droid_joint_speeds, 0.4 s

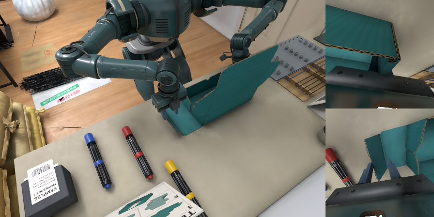R joints 98 50 -94 102 -83 89 -129, 462 -223 81, 1 5 -100, -1 100 5, 40. L joints 95 43 -103 118 -113 76 -100, 461 151 21, 37 2 -93, -1 100 2, 10. Torso joints 196. Base. Camera 819 -449 666, -53 29 -80, 50 87 -1

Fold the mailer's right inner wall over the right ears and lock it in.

[-0.09, 0.40, 0.07, -0.07, 0.07, -0.05, -0.47, 0.87, 0.00, 0.00, 0.00, 0.01, 0.00, 0.00, 0.00, 0.93, 0.000, 0.000, 0.000, 0.000]
